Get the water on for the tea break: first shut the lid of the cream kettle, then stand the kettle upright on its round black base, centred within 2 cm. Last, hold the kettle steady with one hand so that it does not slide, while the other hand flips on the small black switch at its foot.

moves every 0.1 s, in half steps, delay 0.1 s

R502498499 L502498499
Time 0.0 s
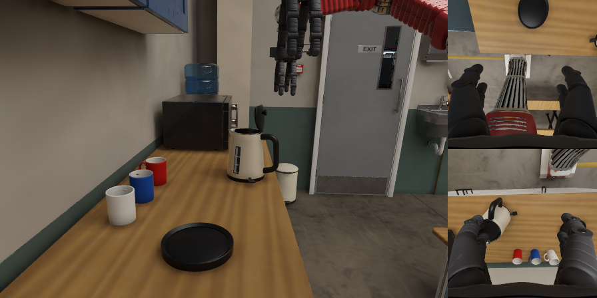C515 R550516497500600500494500400126t518426647i518574647m482574647r482426647e630442504 L533492392500600500506500600126t518574647i518426647m482426647r482574647e559447315

R502500503499500503500t500504500i500496500m500496500r500504500
R503504508500498507500t500507500i500493500m500493500r500507500
R507510517499496513500t500510500i500490500m500490500r500510500 L503496501
R508518529499496520500t500510500i500490500m500490500r500510500
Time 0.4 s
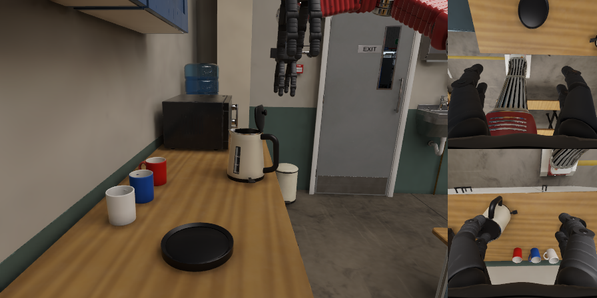C515 R550518499495600500495500400117t518433647i518566647m482566647r482434647e634445506 L533492392500600500506500600126t518574647i518426647m482426647r482574647e559447315

R509524535499494527500t500509500i500490500m500490500r500510500e563558532
R509526538499494530500t500506500i500490500m500490500r500510500e566552525
R508528536499492530500t500505500i500489500m500489500r500511500e565538516
R506530537500492532500t500505500i500489500m500489500r500511500e557514505
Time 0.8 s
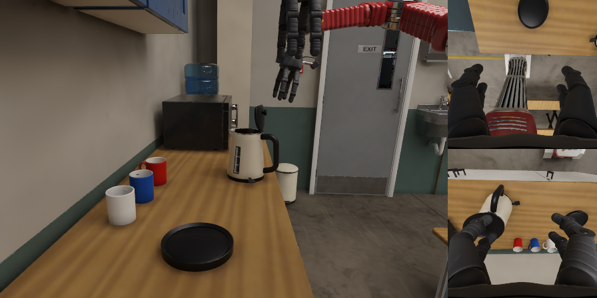C515 R551524507474597498500498400094t518443647i518554647m482554647r482446647e647455512 L533491392500600500506500600126t518574647i518426647m482426647r482574647e559447315

R506530537500492532500t500507500i500489500m500489500r500511500e554498497
R510530539500494532500t500508500i500496500m500496500r500504500
R511532544498494533500t500508500i500496500m500496500r500504500
R512534545498492533500t500499500
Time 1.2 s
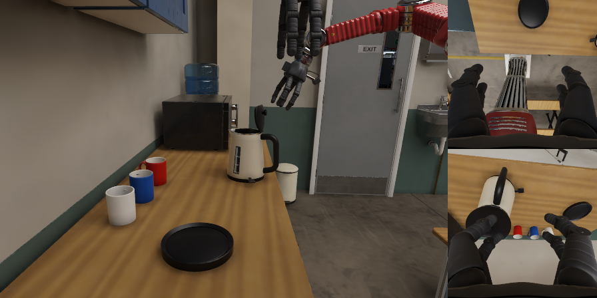C515 R551531515452587495507498400077t518452647i518545647m482545647r482455647e658455511 L533491392500600500506500600126t518574647i518426647m482426647r482574647e559447315

R509534545498492533500t500507500i500481498m500481498r500519498
R509532542500494532500t500499500i500499500m500499500r500501500
R508528536501496526500t500503500r500497500
R505520525501496519500t500502499
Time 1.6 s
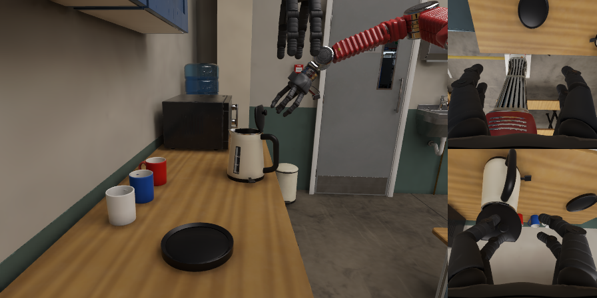C515 R552537523434574491512499401069t518454647i518539647m482539647r482461647e665461512 L533491392500600500506500600126t518574647i518426647m482426647r482574647e559447315

R503510515501498512500
R503504505t500502500
R503500501
hold
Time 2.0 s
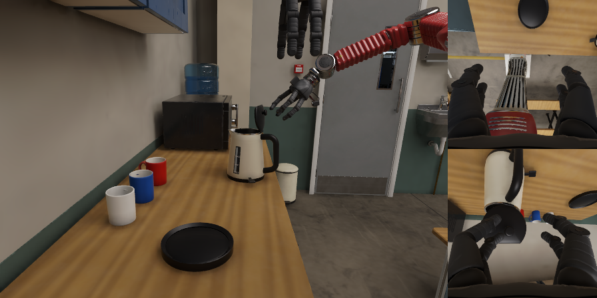C515 R552539525430571491513500401069t518457647i518543647m482543647r482457647e666464512 L533491392500600500506500600126t518574647i518426647m482426647r482574647e559447315

hold
hold
hold
R502496499
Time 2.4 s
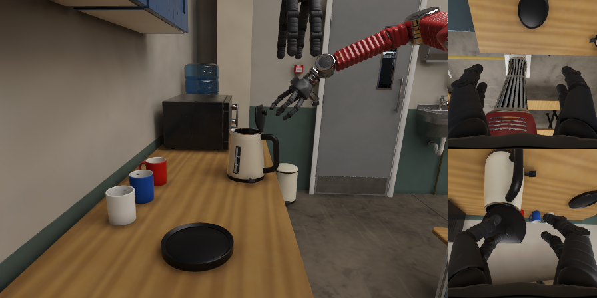C515 R552539525430571491513500401069t518457647i518543647m482543647r482457647e666464512 L533491392500600500506500600126t518574647i518426647m482426647r482574647e559447315

R503494498
hold
hold
R498498501
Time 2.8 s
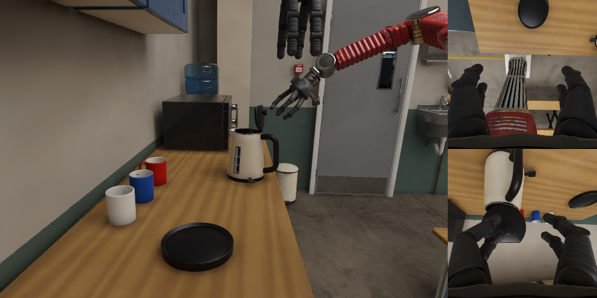C515 R552538525430571491513500401069t518457647i518543647m482543647r482457647e667464512 L533491392500600500506500600126t518574647i518426647m482426647r482574647e559447315

R489498505t500504500i500496500m500496500r500504500
R478498510t500505500i500493500m500493500r500505500
R461500517t500505500i500495500m500495500
R445500523t500505500i500495500m500495500r500505500
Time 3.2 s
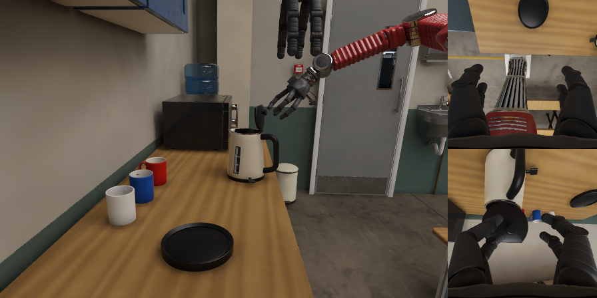C515 R547538527430571491513500401060t518462647i518538647m482538647r482461647e663467513 L533491392500600500506500600126t518574647i518426647m482426647r482574647e559447315

R437500524t500505500i500495500m500495500r500505500
R435500525t500501500i500499500m500499500r500501500
R438500526501500502500t500509498i500487497m500487497r500513497
R438502526t500518495i500475493m500475493r500525493
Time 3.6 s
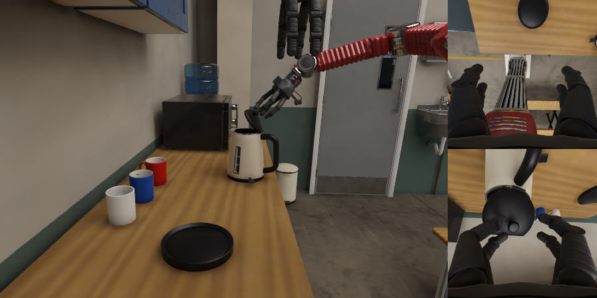C515 R533539533430571491513500401050t518467647i518533647m482533647r482466646e651477516 L533491392500600500506500600126t518574647i518426647m482426647r482574647e559447315

R444510524t500502500i500498500m500498500r500502500
R449522521500500500500t500493501i500509502m500509502r500492502
R456532518
R466536514t500496501
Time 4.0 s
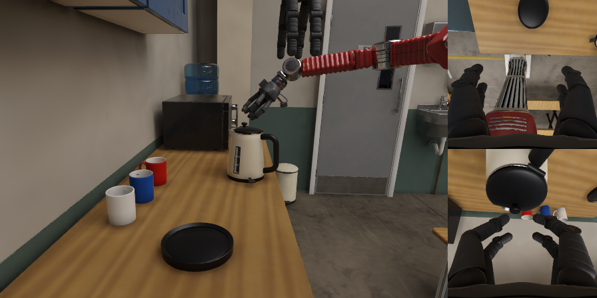C515 R522544538430571490514499401046t518468646i518530646m482530646r482469646e640490516 L533491392500600500506500600126t518574647i518426647m482426647r482574647e559447315

R481534508
R492532503
R499528503
R503526501
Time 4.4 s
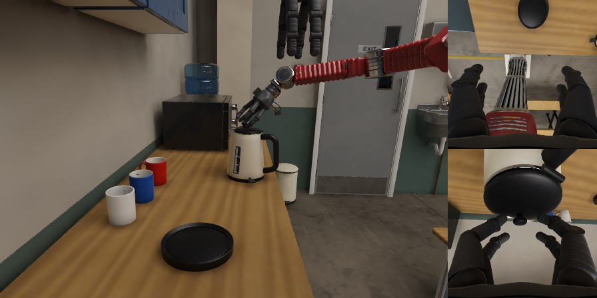C515 R519551539430571490513500401049t518468647i518533646m482533646r482468646e635495515 L533491392500600500506500600126t518574647i518426647m482426647r482574647e559447315

R502526499
R502532499
R503530501
Ri500501502
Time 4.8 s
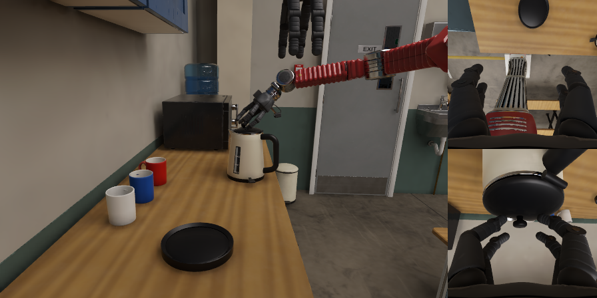C515 R519552539429570490513499401049t518467647i518532645m482533646r482468646e635496515 L534491391500600501506499600126t518574647i518426647m482426647r482574647e559447315

R504520499
R506508498t501499500
R509486499i500501502
R512466497i500502502
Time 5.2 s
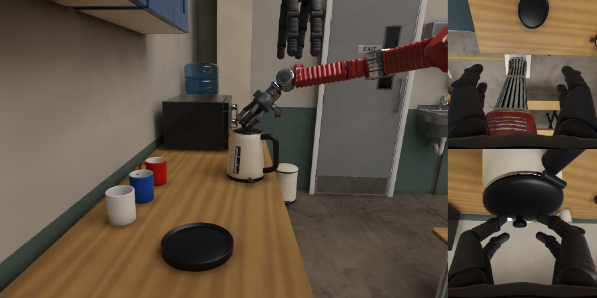C515 R520552539430571490513499401050t519467647i518533647m482533646r482468646e636494515 L533492392500600500506500600126t518574647i518426647m482426647r482574647e559447315

R509454496i500501501
R507464495i500500499
R503482498i500499499
hold
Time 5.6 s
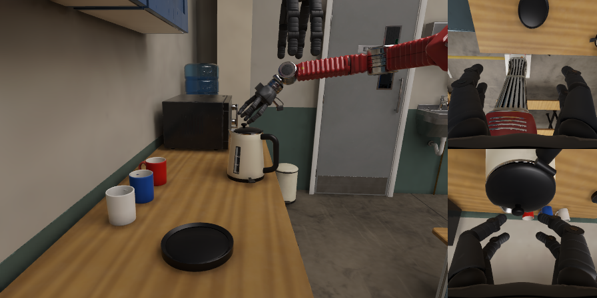C515 R521545538430571491513500401051t519467647i518533647m482533646r482468646e638491516 L533491392500600500506500600126t518574647i518426647m482426647r482574647e559447315

hold
Rt499500500
Rm500501500r500499500
Rt500490502i500511502m500511502r500489502
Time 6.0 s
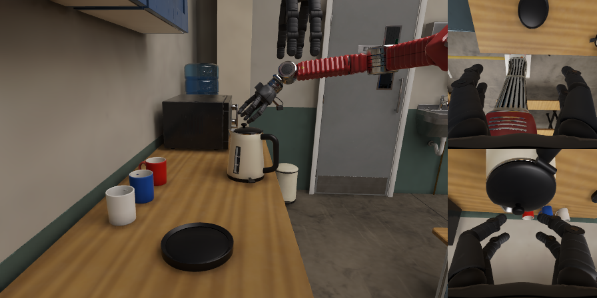C515 R521545538430571491513500401050t518467647i518533647m482533646r482467646e638491516 L533491392500600500506500600126t518574647i518426647m482426647r482574647e559447315

Rt500466500i500534500m500534500r500465500
Rt500446489i500555490m500555490r500444490
Rt500446479i500556480m500556481r500444481
Rt500465481i500538481m500539481r500462481
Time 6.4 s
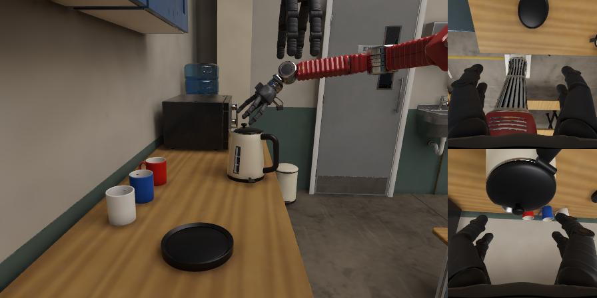C515 R521545538430571491513500401126t518415638i518584641m482584641r482416641e638491516 L533491392500600500506500600126t518574647i518426647m482426647r482574647e559447315

hold
Rt500491493
Rt500494494
Rt500499498i500501499
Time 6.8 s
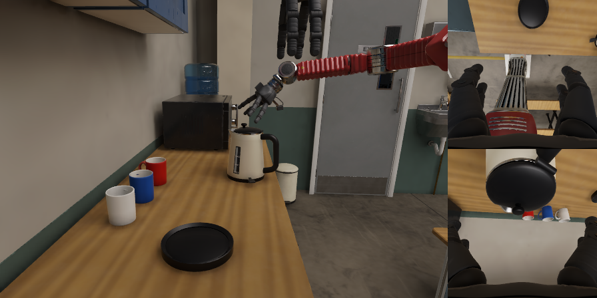C515 R521545538430571491513500401126t518399628i518602629m482602629r482399629e638491516 L533491392500600500506500600126t518574647i518426647m482426647r482574647e559447315

Lt500485506i500508504m500508504r500492504
Lt500453511i500526509m500526509r500474509
Lt500423503i500549510m500549510r500451510
Lt500407481i500556505m500556505r500444505
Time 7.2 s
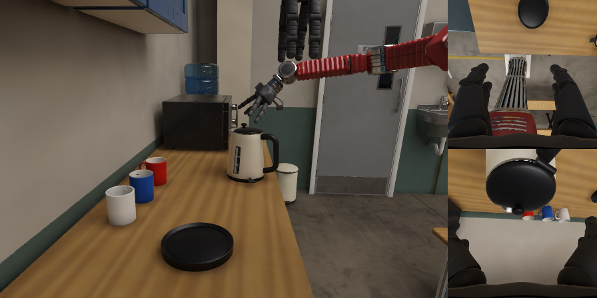C515 R521545538430571491513500401126t518399627i518601629m482602629r482399629e638491516 L533491392500600500506500600065t518529657i518448655m482448655r482552655e559447315

Lt500430474i500541501m500541501r500459501
hold
Lt500481487
Lt498493495i500520497m500505497r500495497
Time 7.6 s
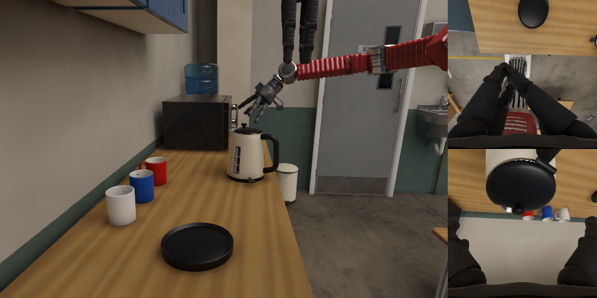C515 R521545538430571491513500401126t518399627i518601629m482602629r482399629e638491516 L533491392500600500506500600000t518476643i518467658m482488656r482512656e559447315

Lt492501497i500527486m500507487r500493487
Lt487513501i500525468m500505469r500495469
Lt485520501i500516458m500497459r500503459
Lt491517501i500512462m500495465r500505465
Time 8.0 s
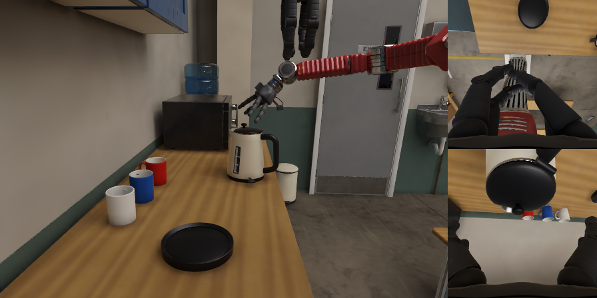C515 R521545538430571491513500401126t518399627i518601629m482602629r482399629e638491516 L533491392500600500506500600000t505490645i518488633m482494629r482506629e559447315

Lt497507499i500502478
Lt497505500i500496495m500497496r500503496
Li500497497m500498498r500502498
Rt500501501i500498501m500498501r500502501 Lt499503501i500498497m500499498
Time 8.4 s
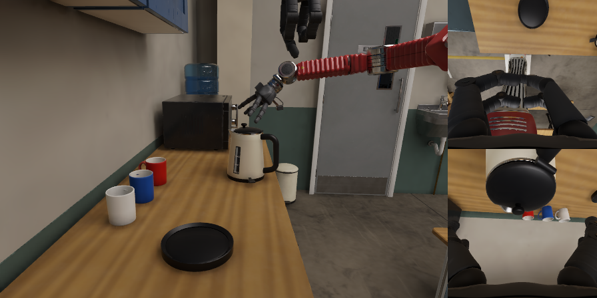C515 R521545538430571491513500401126t518399627i518601629m482602629r482399629e638491516 L533491392500600500506500600000t500501646i518488612m482489611r482511610e559447315

R504506499t500505504i500494504m500494504r500506504
R512520499t500508506i500491505m500491505r500509505 Li500500498r500500499
R519536499t500510509i500490507m500489507r500510507 Lt500498499
R522546500t500511509i500489508m500489508r500511508 Lt500499501i500501499
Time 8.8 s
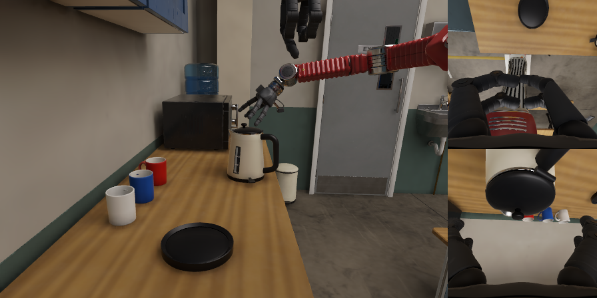C515 R522550538430571491513500401126t518407634i518593635m482594634r482407635e639491516 L533491392500600500506500600000t500501646i518488609m482489608r482511608e559447315

R521552498t500511509i500489508m500489508r500511508
R516550499t500511508i500490507m500489507r500511507 Lt500500501
R512544499t500511506i500489506m500489506r500511506
R507540500t500506503r500507504
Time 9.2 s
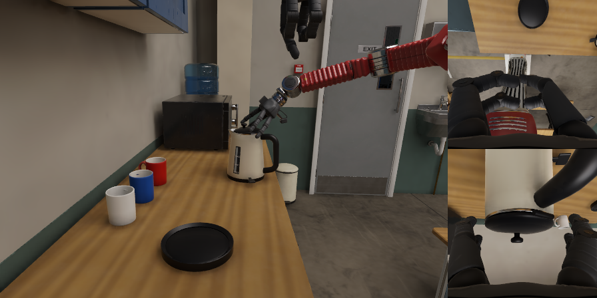C515 R526561538430571490513500401126t518420644i518580643m482581643r482420643e640493516 L533491392500600500506500600000t500500647i518489609m482489608r482511608e559447315

R504534499t500503501i500493503m500495503r500506503
R502526499m500496503r500504502
R502514499t500502501i500497501m500496502r500503501
Rt500503501r500501500
